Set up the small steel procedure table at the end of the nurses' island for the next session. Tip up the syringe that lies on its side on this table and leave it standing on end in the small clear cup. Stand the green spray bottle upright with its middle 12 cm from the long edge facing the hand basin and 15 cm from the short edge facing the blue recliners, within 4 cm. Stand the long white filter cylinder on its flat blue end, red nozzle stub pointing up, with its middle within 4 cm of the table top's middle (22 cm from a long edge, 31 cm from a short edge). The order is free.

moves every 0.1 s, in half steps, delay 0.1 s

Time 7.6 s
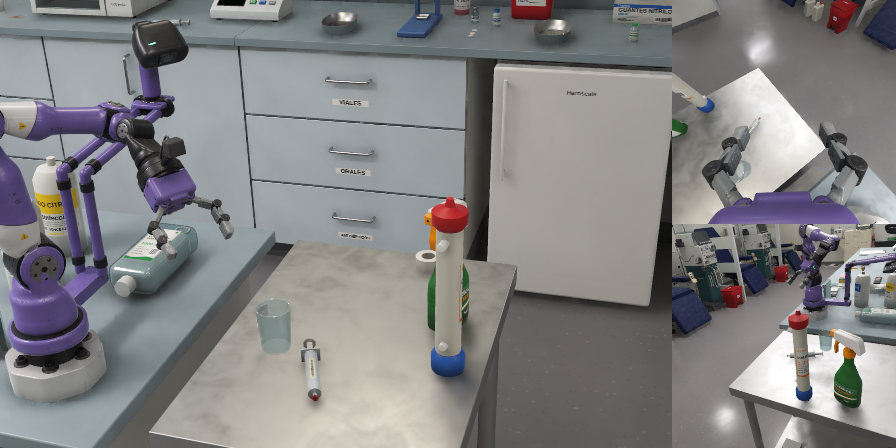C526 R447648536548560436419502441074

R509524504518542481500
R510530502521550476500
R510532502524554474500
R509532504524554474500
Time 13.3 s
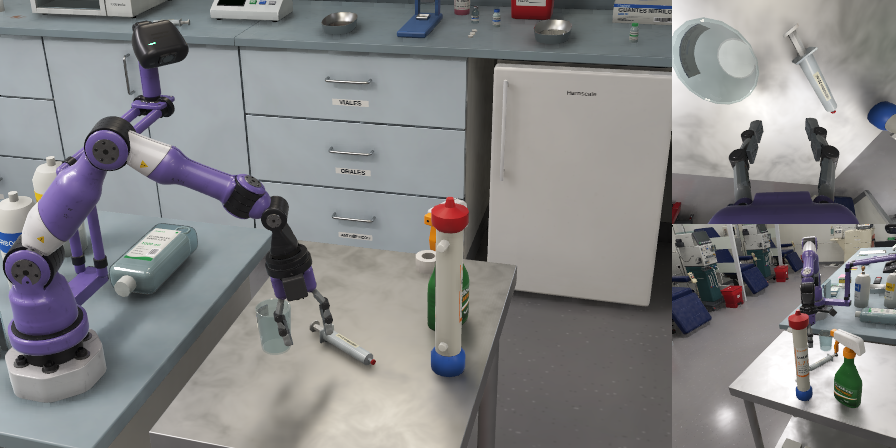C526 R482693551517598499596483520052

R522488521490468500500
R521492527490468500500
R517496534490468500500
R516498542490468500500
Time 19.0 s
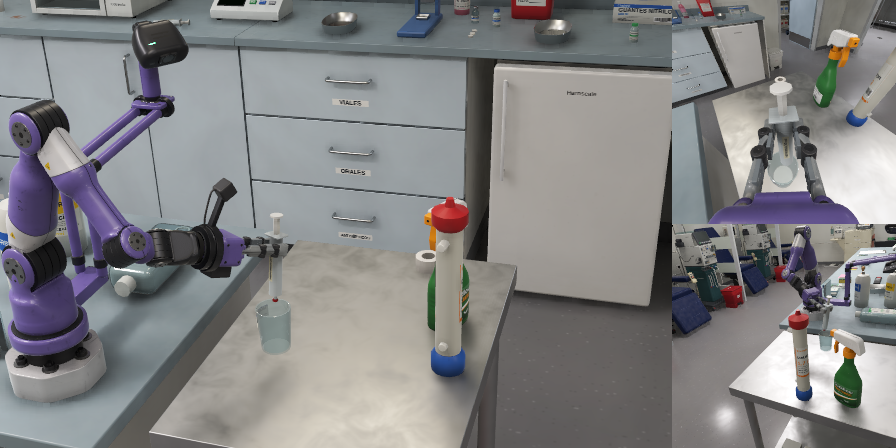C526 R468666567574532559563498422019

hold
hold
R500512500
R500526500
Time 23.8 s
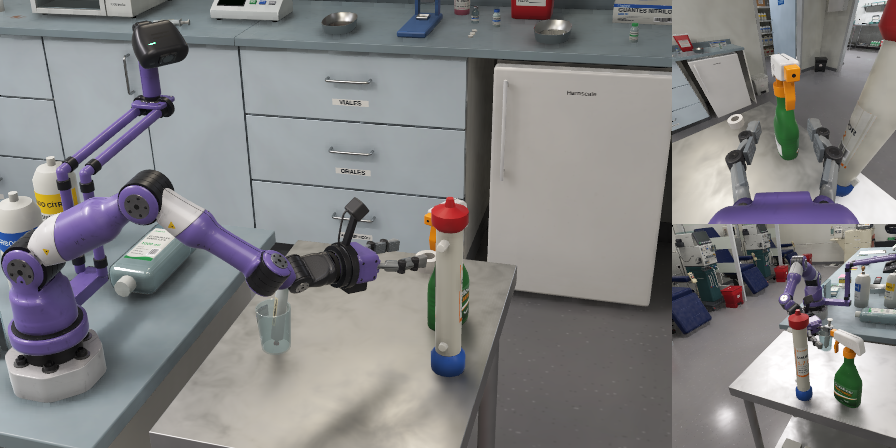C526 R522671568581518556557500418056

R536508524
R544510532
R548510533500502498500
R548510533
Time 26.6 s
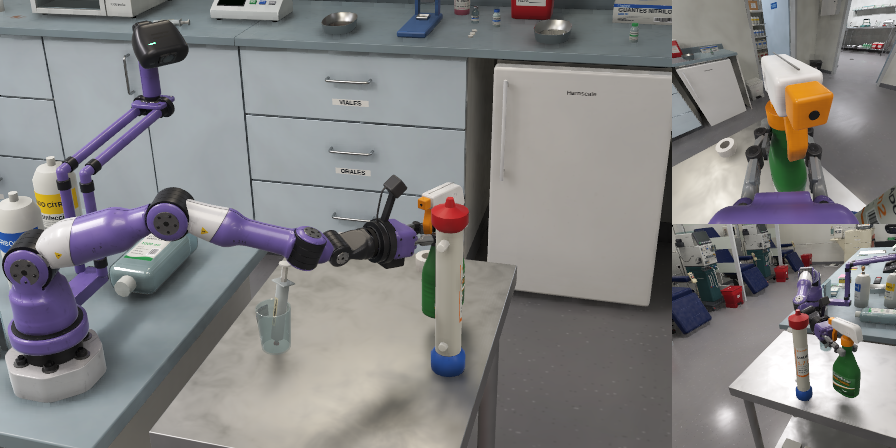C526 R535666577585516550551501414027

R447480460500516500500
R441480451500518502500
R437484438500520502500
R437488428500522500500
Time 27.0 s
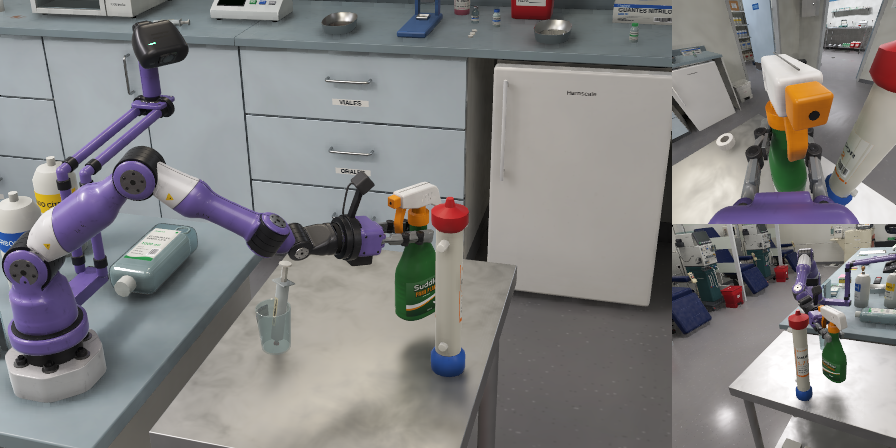C526 R522662567591518538539501408027

R448494418500526500500
R458502409500530500500
R469512402498532498500
R482520398498534498500
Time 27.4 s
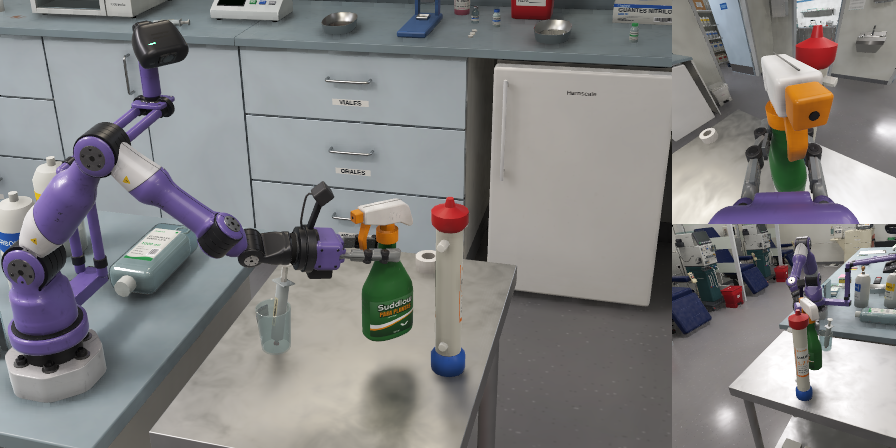C526 R510662549597518518519500402027

R498526403500534498500
R505530415500532500500
R507524436500526500500
R506514460500516500500
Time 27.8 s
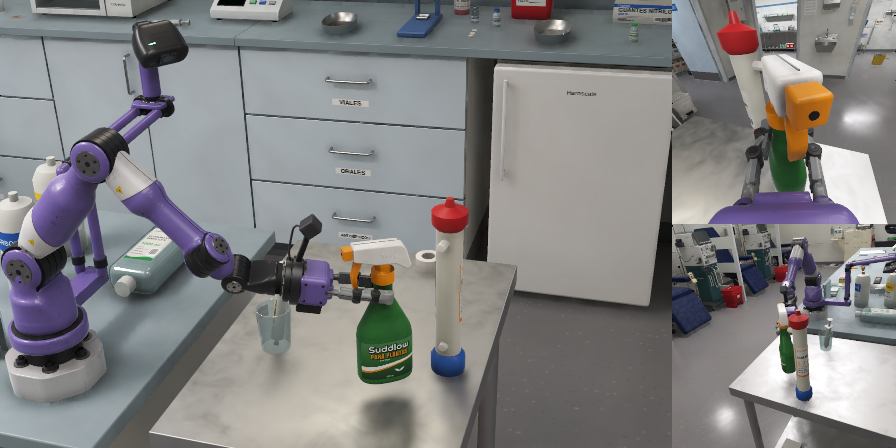C526 R510667531598517497497500400027

R504506480500508500500
hold
hold
hold
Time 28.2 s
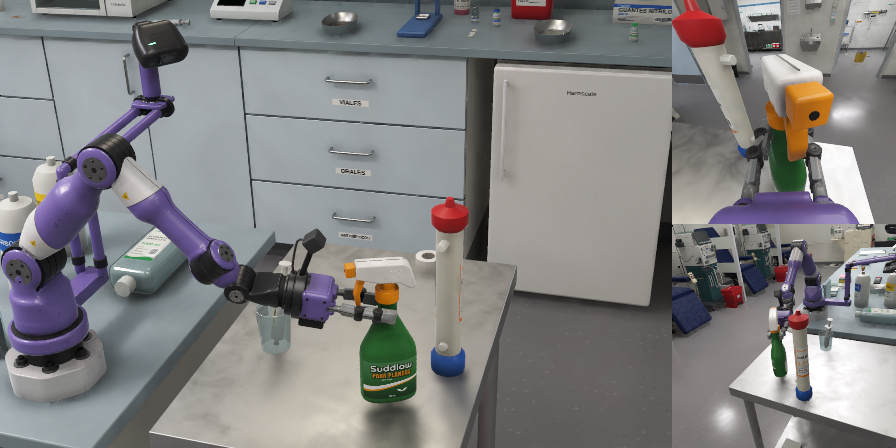C526 R510669525598517490489500401027

R500502500
R500508500
R500516498500502498500
R500520498
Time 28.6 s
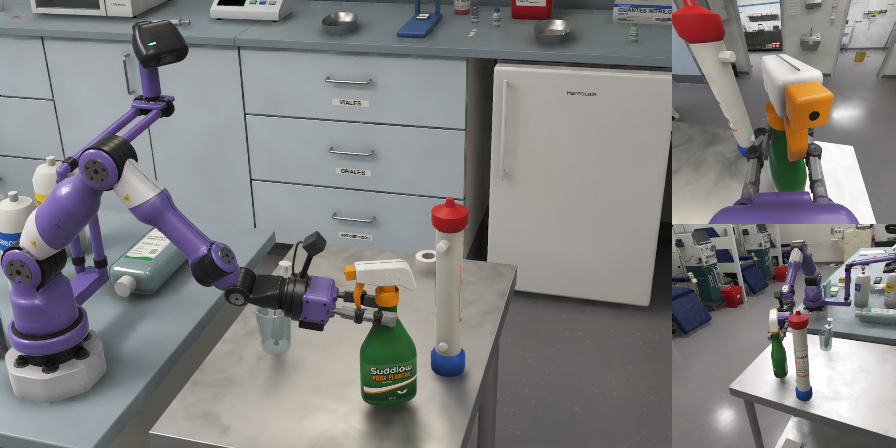C526 R511671525598517489489500401027

R500518500
R500510500
R500506500
hold
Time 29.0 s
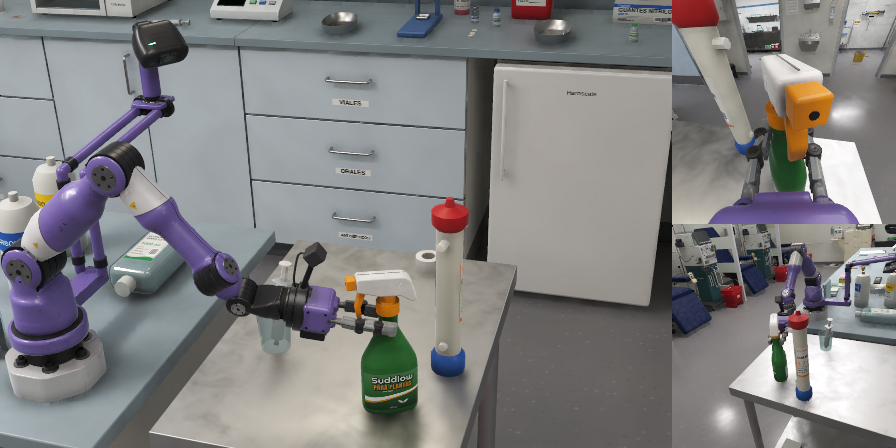C526 R511675525598517489489500401027

hold
R500500500500500500529
hold
hold
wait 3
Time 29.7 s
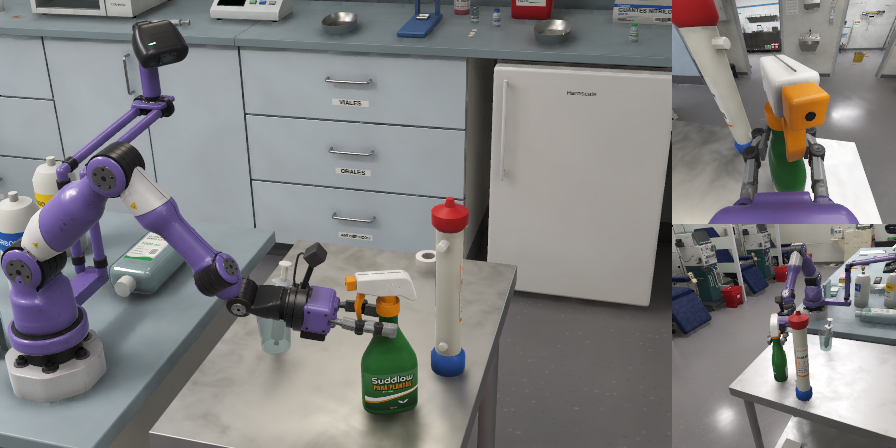C526 R511674525598517489489500401041

hold
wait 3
R492500500
R479498502
R466494505498500502500
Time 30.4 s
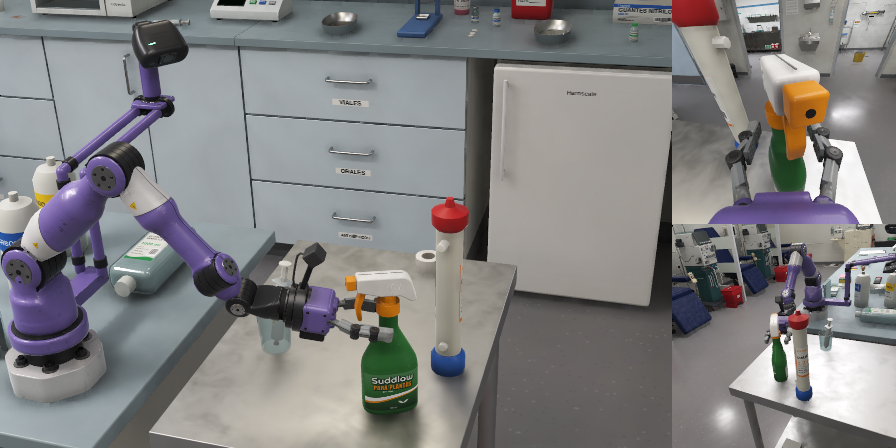C526 R510675525598517489489500401056

R455492509491498502518
R444490513480496506500
R439488518469494510500
R444490523456490513500
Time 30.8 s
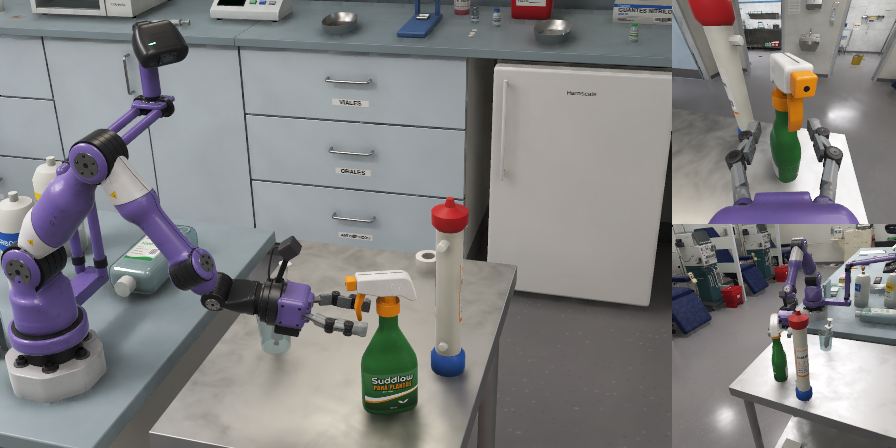C526 R498672528598519489491489401056

R454492527445484517500
R463492531439482518500
R471492531437480518500
R481492531437478520500
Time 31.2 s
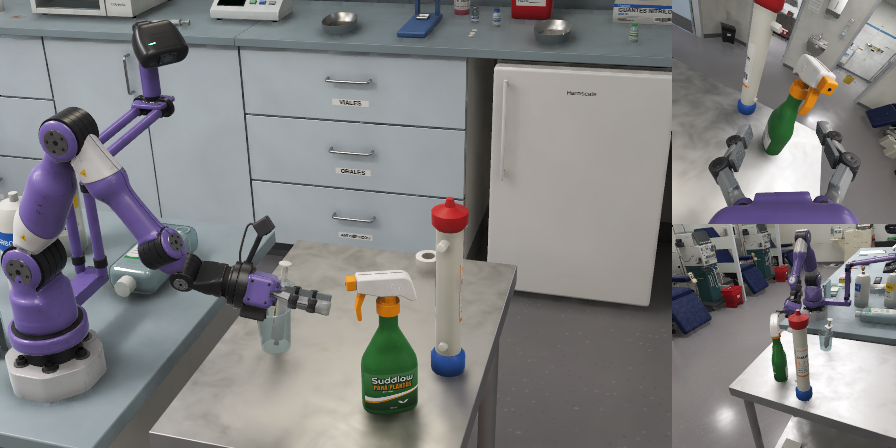C526 R488670534596526490505449414074

R490492529437476520500
R501490525437476518500
R512488523438476516500
R520488521438476516500
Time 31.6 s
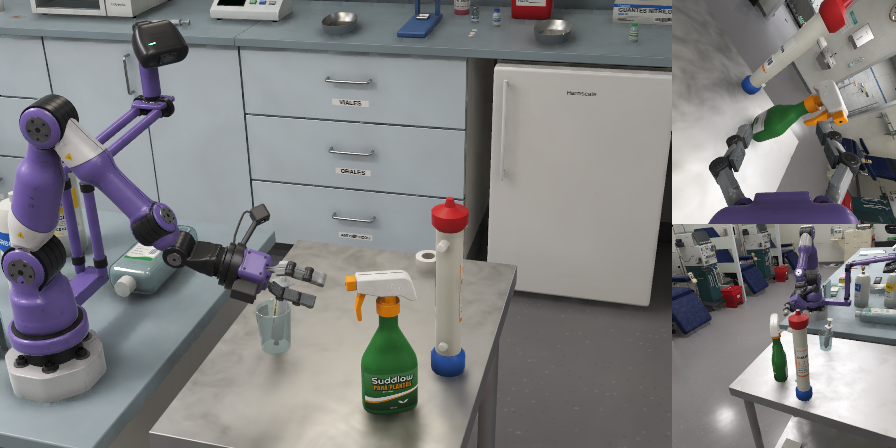C526 R487668539593535492527417451074

R527486518439476518500
R533482517439476518500
R539480516439476516500
R545480518439476518500
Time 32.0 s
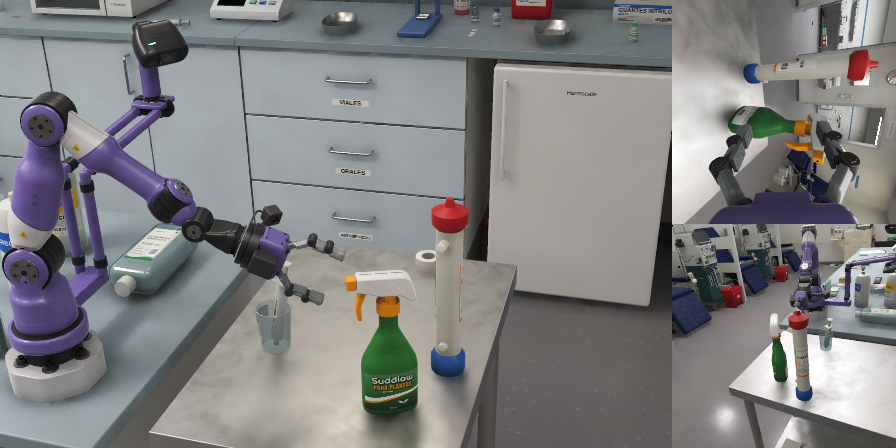C526 R494665544590543490543410500074

R549480518437478518500
R550480516439478518500
R551480519439478518500
R551482519439478518500
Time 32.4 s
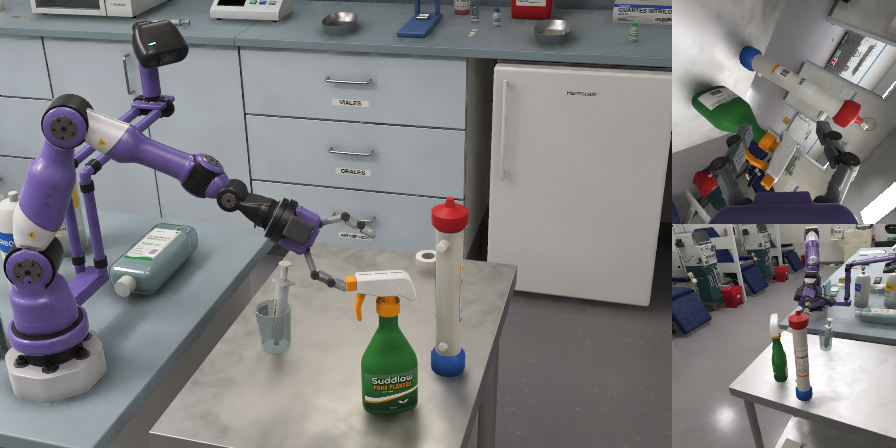C526 R503661547586549484551425543074

R547484518439476518500
R545486518441476518500
R541490517441478518500
R534492513448480516500
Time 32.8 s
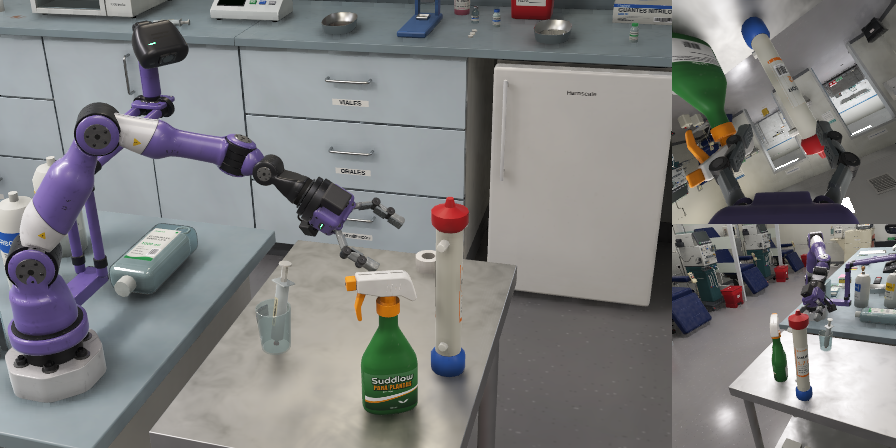C526 R514657551582552476548462579074

R527494510457484511500
R517498506468488508500
R510498502481492504500
R506498501491496502500
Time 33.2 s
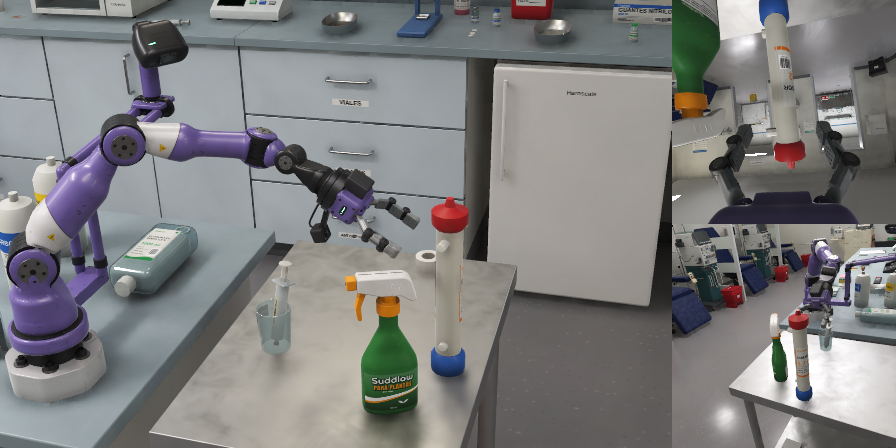C526 R520656553580551468539498592074

R502500500
hold
hold
R513508495
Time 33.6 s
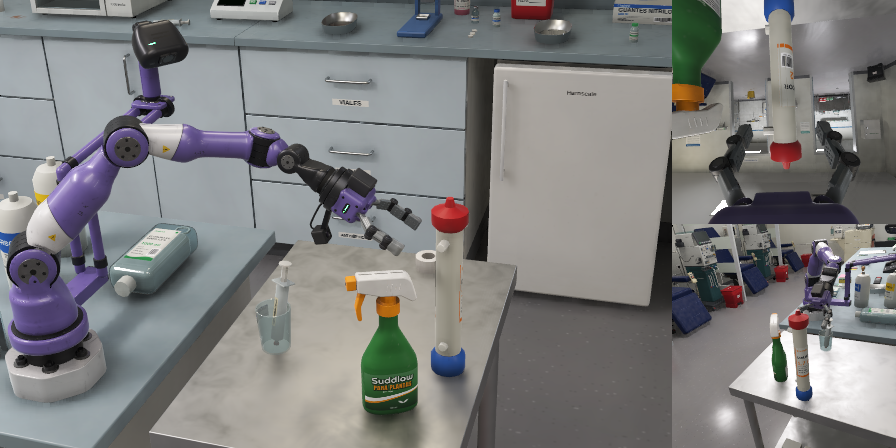C526 R520656553580550468538500593074

R527516489
R540524484
R549530480498500498500
R549530480498500498500
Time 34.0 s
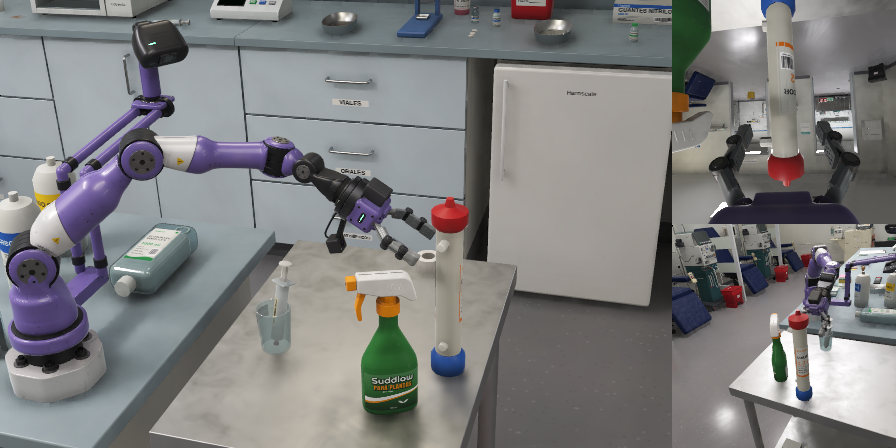C526 R529661550580550467538500593074

R541524482
R527518487
R516512493
R509504496
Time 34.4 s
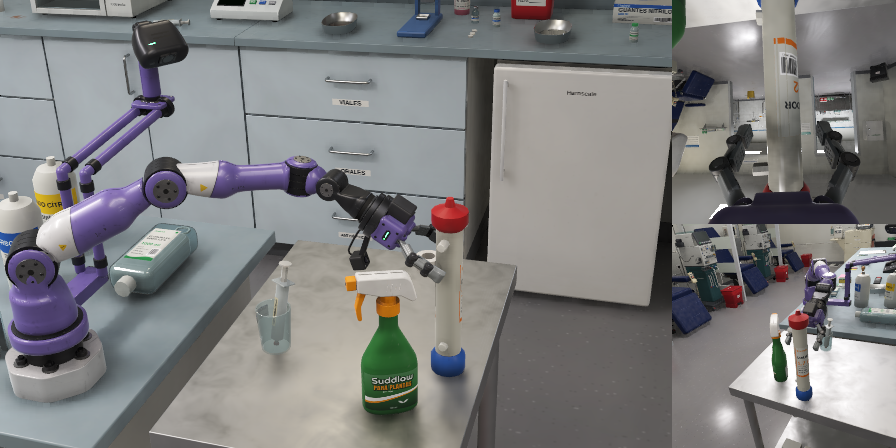C526 R535665547580550467538500593074

R502502498
R500500500
hold
R500500500500500500460
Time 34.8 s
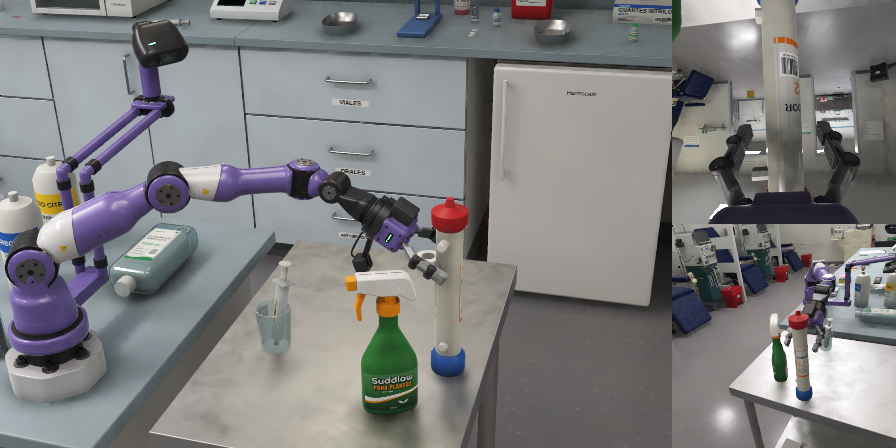C526 R536665547580550467538500593074

R500500500500500500460
R500500500500500500460
hold
R500500500500500500462
hold
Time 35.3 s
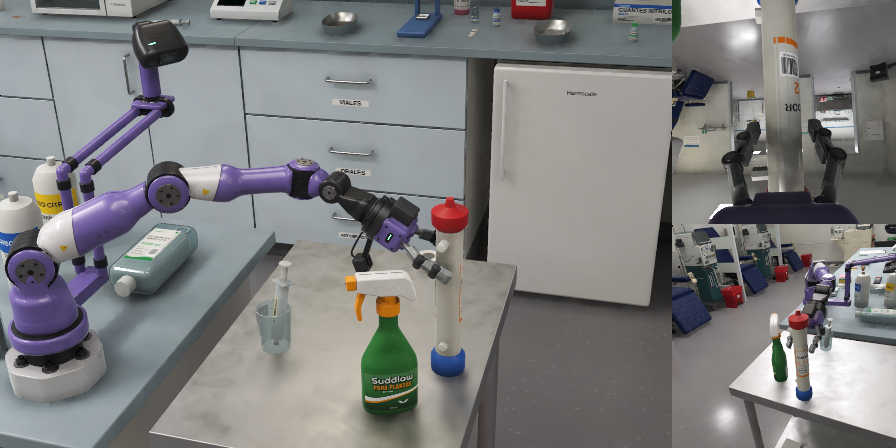C526 R536665547580550467538500593048

hold
hold
hold
R500502500500500500490
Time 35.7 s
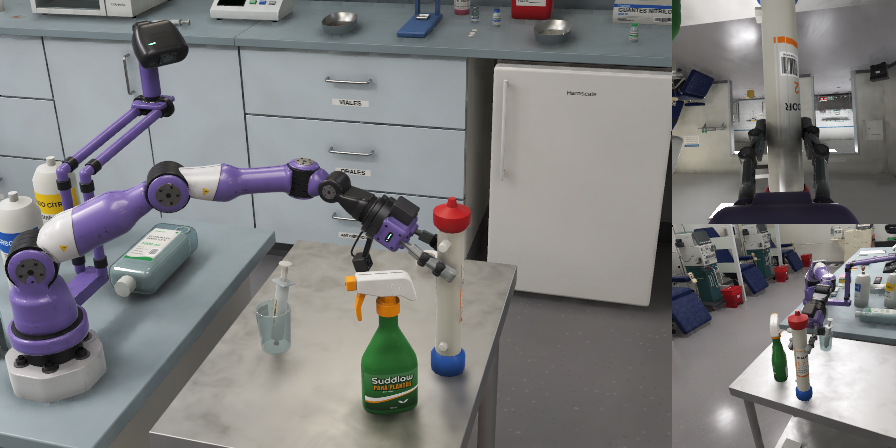C526 R536665547581549467538500593038

hold
hold
R500494500
R500484500
R495470505500502500500
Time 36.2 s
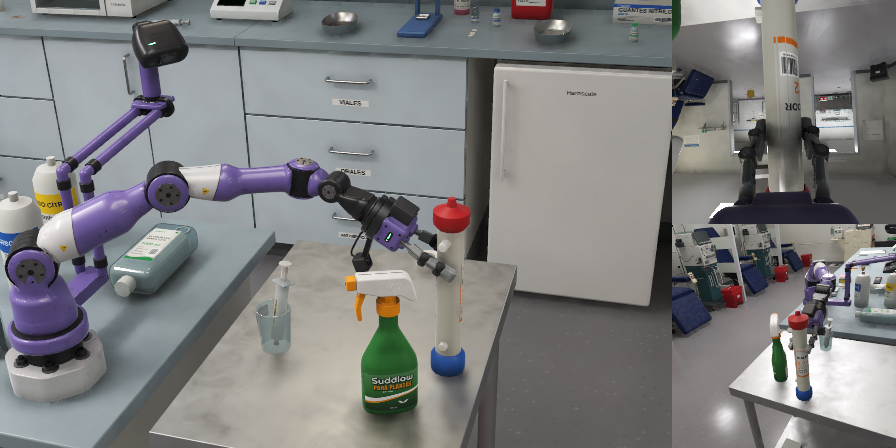C526 R536665547580549467538500593038

R485466513
R470472526500504500500
R455482540500506500500
R441492549500508500500
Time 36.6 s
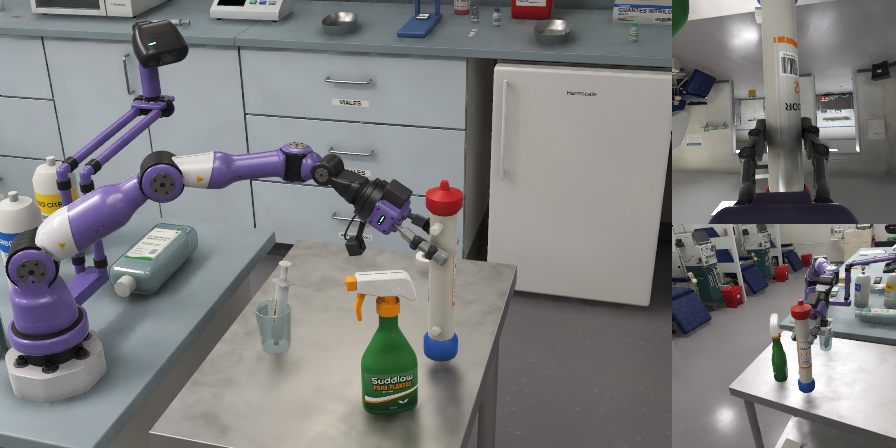C526 R531658552580550465540500592038

R430498553500508500500
R424500552500506502500
R420502551500504502500
R423506545502504500500
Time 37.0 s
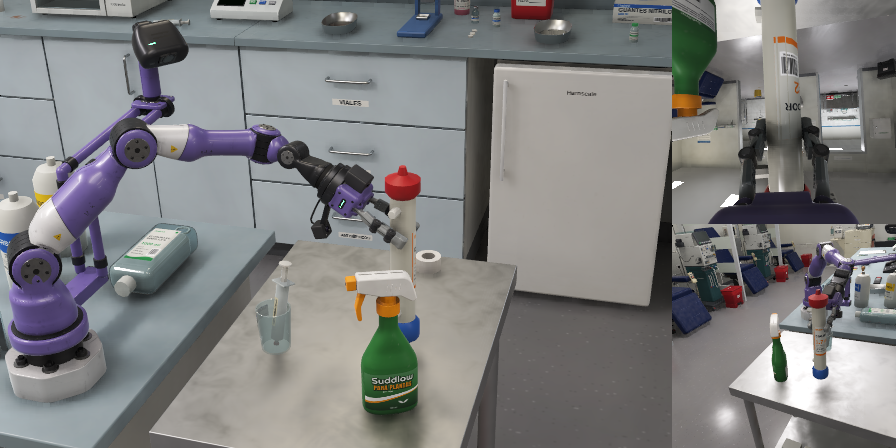C526 R515658563578549462544500590038

R433510537502504500500
R452510527500504502500
R468508516
R484506507500502500500
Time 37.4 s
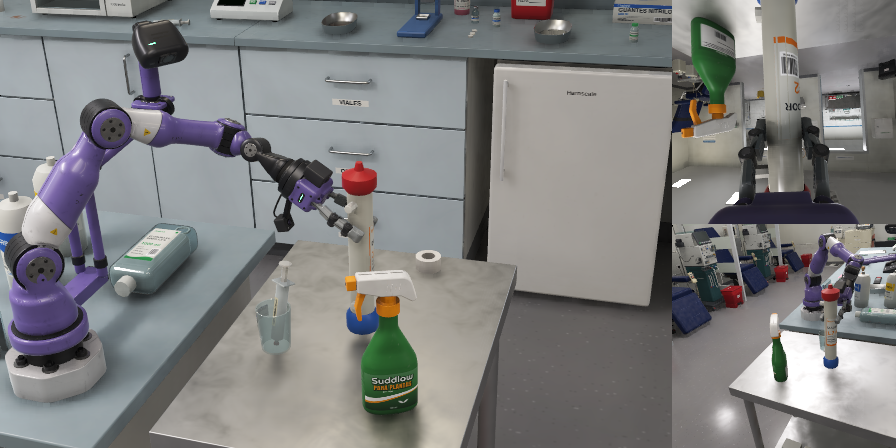C526 R502659570577549460546500589038

hold
hold
hold
R500504500
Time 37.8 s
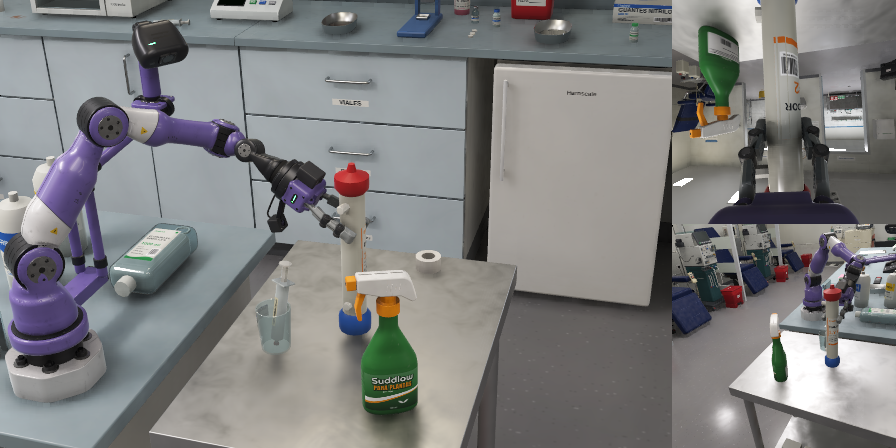C526 R500660571577550460546500589038

R500510500
R500516500
R500520500
R500518500
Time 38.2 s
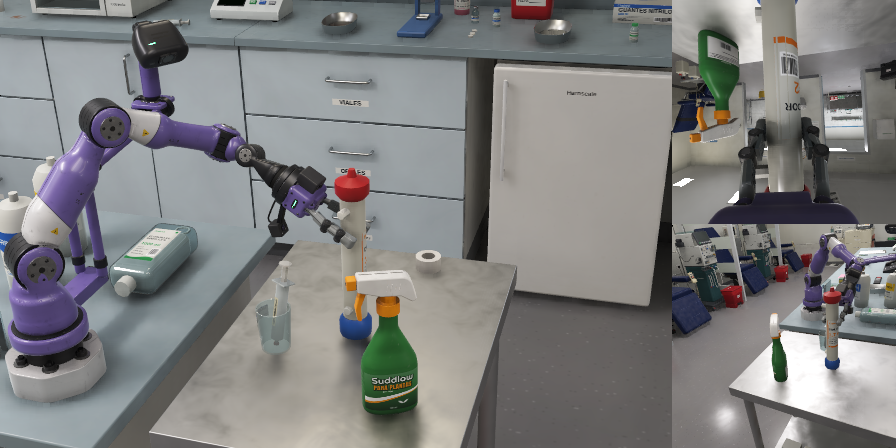C526 R501663571577549460547500589038

R500512500
R500506500
hold
hold
R500502500500500500536
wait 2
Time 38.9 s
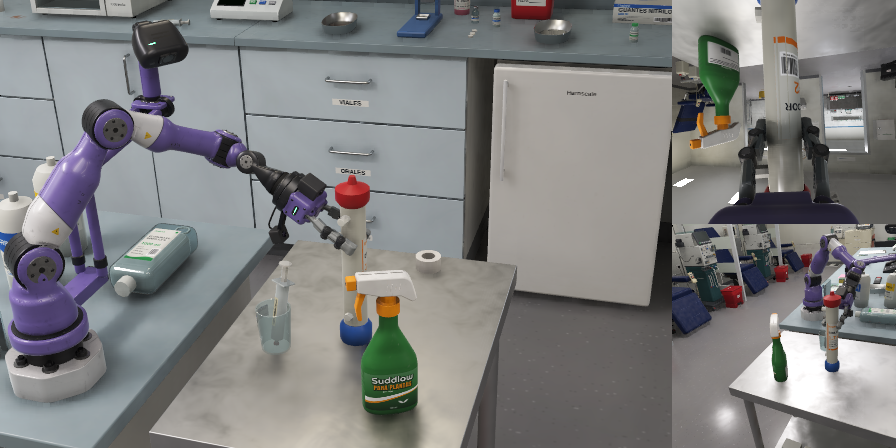C526 R501665571577549459547500589038

hold
hold
hold
hold
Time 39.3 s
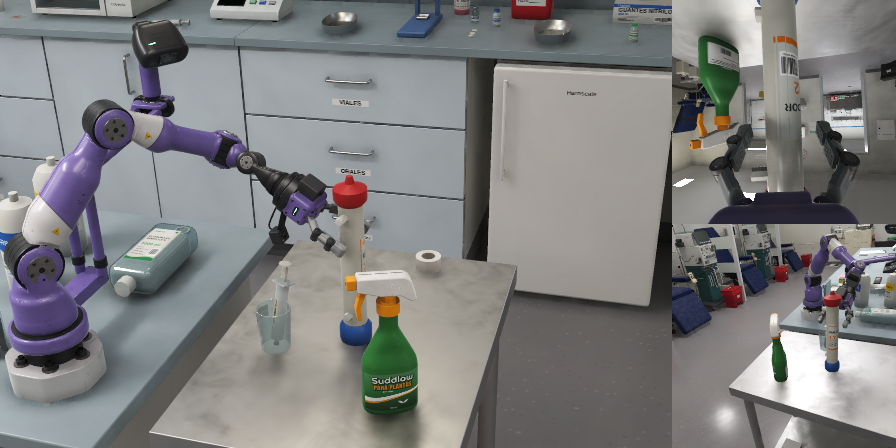C526 R501665571577549459547500589075

hold
hold
hold
R493494505
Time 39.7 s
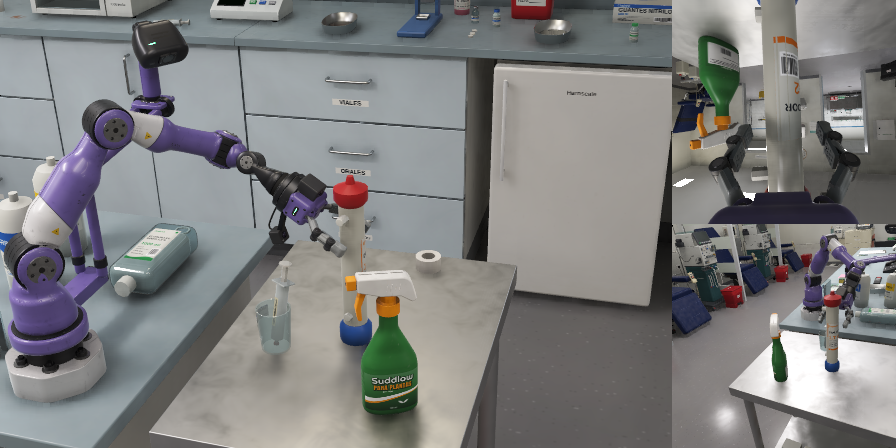C526 R501665571577549459547500589074

R484488509
R470482514
R459478518502500502500
R446480513505500507500
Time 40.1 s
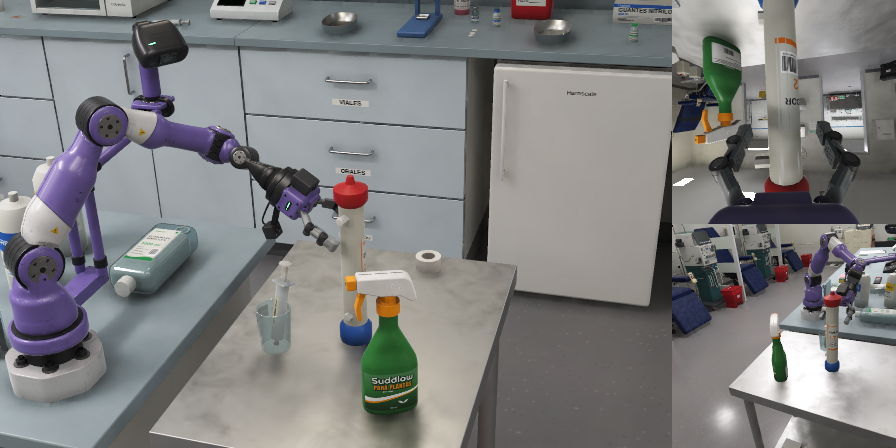C526 R497663573577549460546500589074

R433484507507500514500
R427492497508500518500
R429500489510500520500
R443502488508500518500
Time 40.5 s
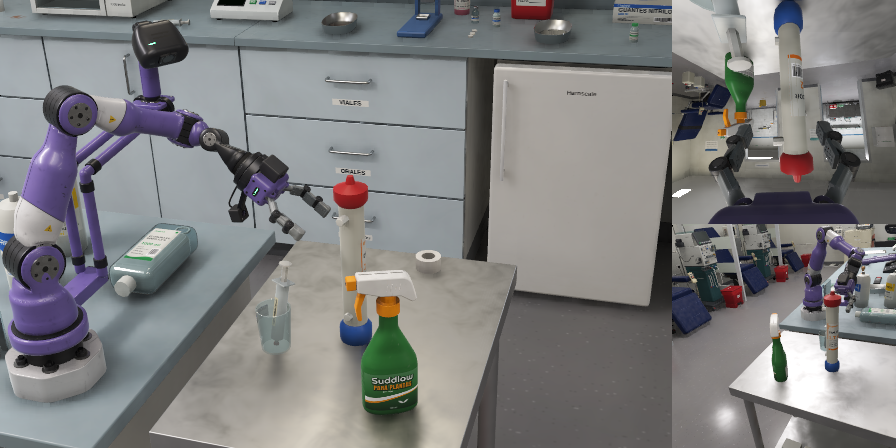C526 R483659574573558463546500589074

R463502490505502513500
R483502494
R494502499502500502500
hold
